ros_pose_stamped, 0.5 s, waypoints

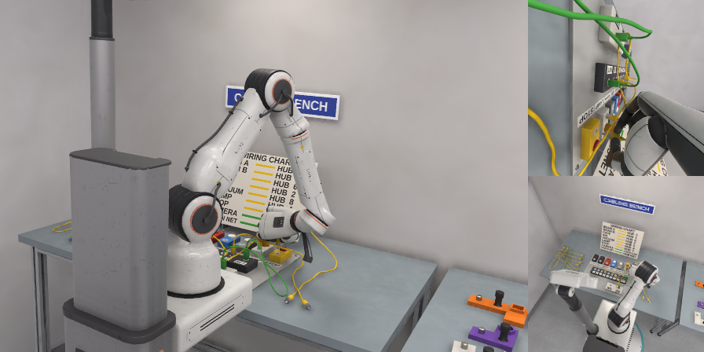R 591 45 79, 79 30 -54, -35 94 1, 0, tips 24 50 155, 26 79 157, 9 64 89, -15 62 78, -32 60 72. Base. Camera -860 -716 671, 85 48 -22, 51 -86 6
pose: {position: {x: 0.5911, y: 0.0446, z: 0.0788}, orientation: {x: -0.152, y: 0.864, z: 0.090, w: 0.472}}
gripper: {position: 0.0003}
thumb: {thumb_x: 0.0235, thumb_y: 0.0499, thumb_z: 0.1548}
index: {index_x: 0.0258, index_y: 0.0793, index_z: 0.1571}
middle: {middle_x: 0.0094, middle_y: 0.0638, middle_z: 0.0886}
ring: {ring_x: -0.0149, ring_y: 0.0616, ring_z: 0.0785}
little: {little_x: -0.0322, little_y: 0.0597, little_z: 0.0719}
base: {forward: 0.0000, left: 0.0000, turn_left: 0.000}

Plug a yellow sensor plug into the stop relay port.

pose: {position: {x: 0.5894, y: 0.0436, z: 0.0668}, orientation: {x: -0.147, y: 0.855, z: 0.099, w: 0.487}}
gripper: {position: 0.0004}
thumb: {thumb_x: 0.0253, thumb_y: 0.0627, thumb_z: 0.1494}
index: {index_x: 0.0279, index_y: 0.0680, index_z: 0.1516}
middle: {middle_x: 0.0093, middle_y: 0.0638, middle_z: 0.0887}
ring: {ring_x: -0.0149, ring_y: 0.0616, ring_z: 0.0794}
little: {little_x: -0.0315, little_y: 0.0597, little_z: 0.0722}
base: {forward: 0.0005, left: -0.0002, turn_left: 0.000}
